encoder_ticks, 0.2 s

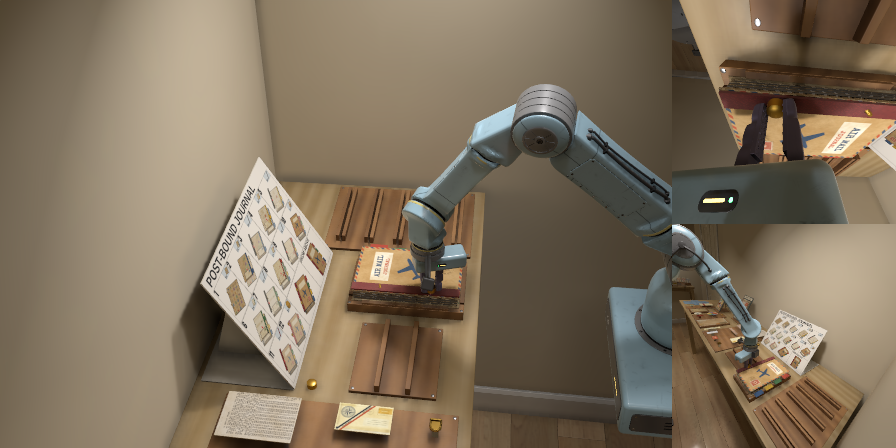R joints -3 42 -14 107 9 38 39, 554 -59 68, 0 1 -100, 95 31 0, 18. Torso joints 584. Base. Camera 455 1249 1240, 17 -78 -61, -98 -17 -5
2011,2528,1884,3268,2150,2485,2488,18,584,0,0,2048

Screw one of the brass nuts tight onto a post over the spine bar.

1951,2547,1788,3259,2244,2518,2714,0,584,0,0,2048
